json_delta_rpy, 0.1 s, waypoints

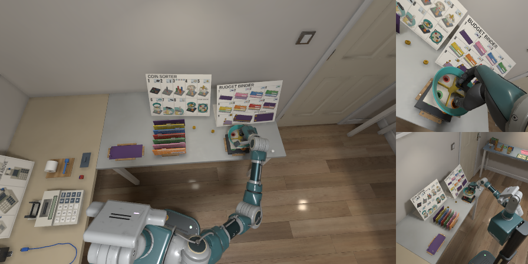R 680 -259 161, 12 4 -99, 91 39 13, 34, tips 15 22 125, 24 71 124, 6 71 124, -10 40 66, -21 39 59. Base. Camera 142 -146 1151, 43 13 -89, 32 -95 1

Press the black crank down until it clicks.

{"arm": {"position": {"x": -5.2, "y": -1.2, "z": -24.9}, "rotation": {"roll": -0.9, "pitch": 2.2, "yaw": 0.0}, "grip": 0.38, "thumb": {"thumb_x": 0.3, "thumb_y": -0.5, "thumb_z": 0.2}, "index": {"index_x": 0.6, "index_y": 1.4, "index_z": 1.5}, "middle": {"middle_x": 0.1, "middle_y": 1.3, "middle_z": 1.3}, "ring": {"ring_x": -0.1, "ring_y": 0.9, "ring_z": 0.2}, "little": {"little_x": -0.1, "little_y": 0.5, "little_z": -0.1}}, "base": {"forward": 0.0, "left": 0.5, "turn_left": 0.0}}
